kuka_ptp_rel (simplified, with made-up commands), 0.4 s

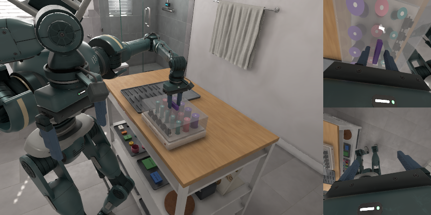R joints 147 52 -114 112 -51 99 -124, 349 -227 380, 0 0 -100, 0 -100 0, 110. L joints 87 88 -90 131 87 -88 9, 315 353 141, 0 1 -100, -54 -84 -1, 40. Torso joints 409. Base. Camera 635 -449 662, -37 76 -53, 89 46 5

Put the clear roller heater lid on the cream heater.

L: PTP_REL {A1 2.28, A2 -0.11, A3 3.02, A4 0.20, A5 3.49, A6 -3.98, A7 0.25}
